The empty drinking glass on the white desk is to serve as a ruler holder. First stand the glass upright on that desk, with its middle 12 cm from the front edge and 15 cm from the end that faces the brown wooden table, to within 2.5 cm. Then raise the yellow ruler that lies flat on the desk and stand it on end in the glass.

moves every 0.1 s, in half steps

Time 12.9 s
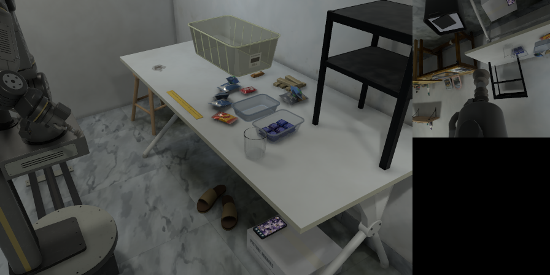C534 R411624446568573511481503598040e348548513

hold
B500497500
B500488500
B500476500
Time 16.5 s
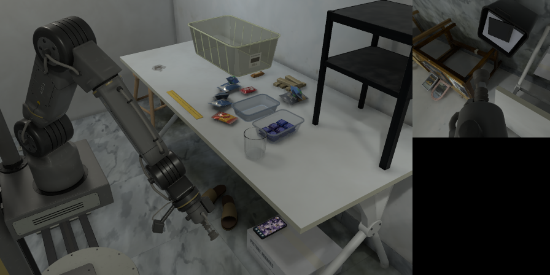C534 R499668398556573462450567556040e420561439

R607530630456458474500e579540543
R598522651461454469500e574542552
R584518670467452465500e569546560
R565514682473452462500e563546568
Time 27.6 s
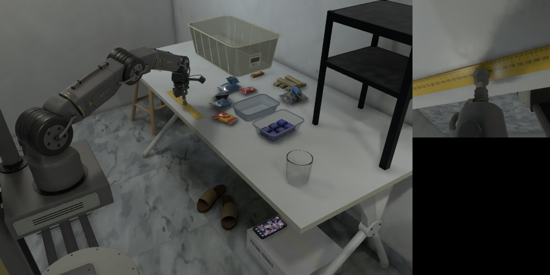C534 R466690606505599508541506409000e427611528

R500510500
R500506500
R500488498502500500500
R500466496
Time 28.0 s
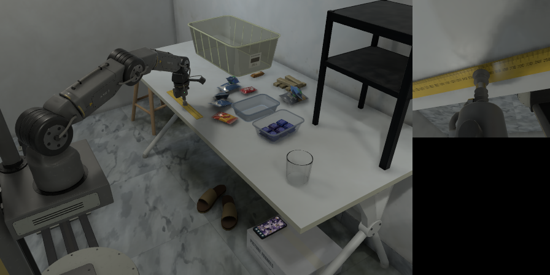C534 R466690606505600508541506409000e427611528

R505440492506502497500
R509430489508504495500
R509436487508502495500
R507450489508502497500
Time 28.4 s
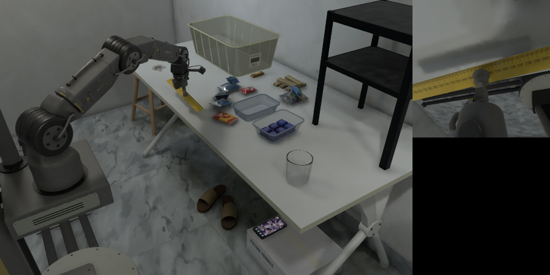C534 R468676604509599514540509409000e427598523

R504472494
R502490498
hold
R500500500500500498500
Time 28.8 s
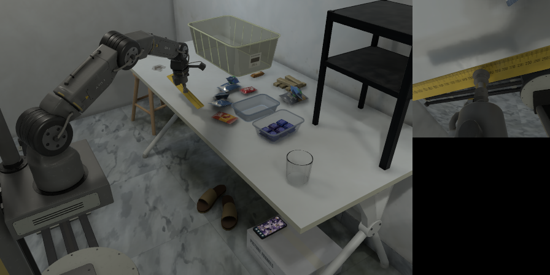C534 R468672603509598516540511409000e427595521

hold
hold
R516486481504508498500
R533470461510518497500
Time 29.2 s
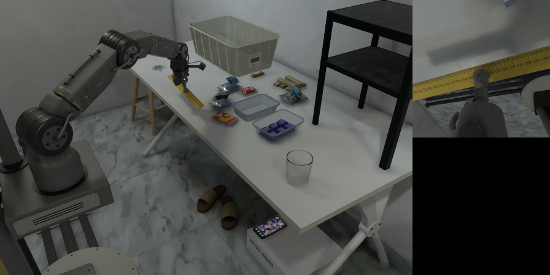C534 R470672602511598517538512408000e427593520

R547458444514524495500e511442447
R556452436515528493500
R558450433517530493500
R556450432517530493500
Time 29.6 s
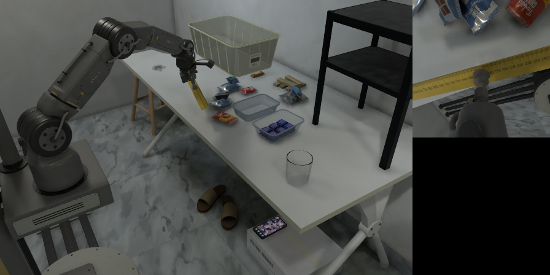C534 R481661588520595525519522404000e428580508

R558454431517530493500
R558456431515530493500
R560458431515532493500
R560460431515532493500
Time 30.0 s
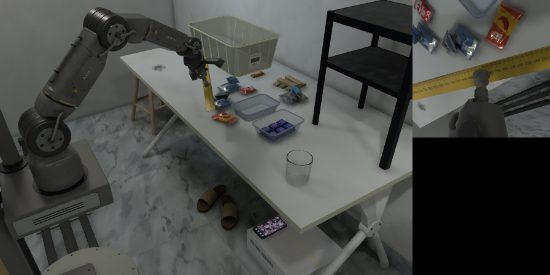C534 R494652573531590530498533406000e426571498

R560462431515532493500
R560466431514532495500
R560468427514532495500
R560470427514532495500
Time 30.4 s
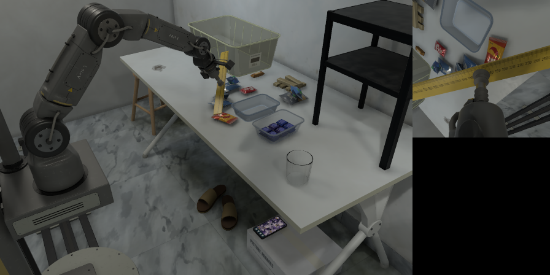C534 R508644558542585531477544413000e425566491

R562472427514532495500
R562476427514532497500
R563478425514532497500
R565480425514532497500
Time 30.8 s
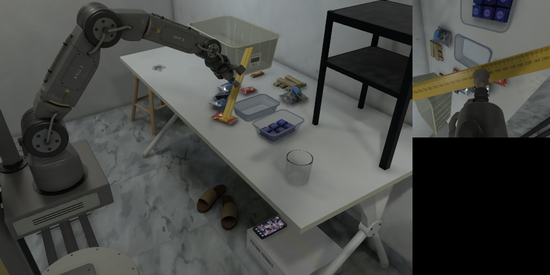C534 R521638541552580529458553427000e426565486

R567482425514532497500
R565482423514532495500e520508476
R565484423514532495500e522510476
R567484421514530495500e524512482
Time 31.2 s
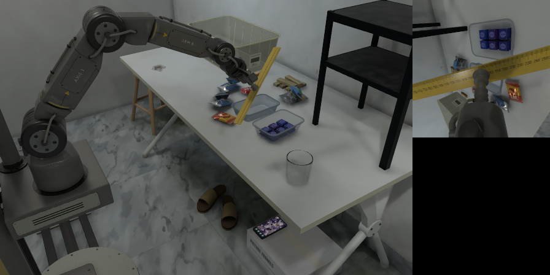C534 R536634524560576524443562446000e431567481

R567486423514530495500
R565488423515530493500
R565490423515528493500
R565492423515526491500
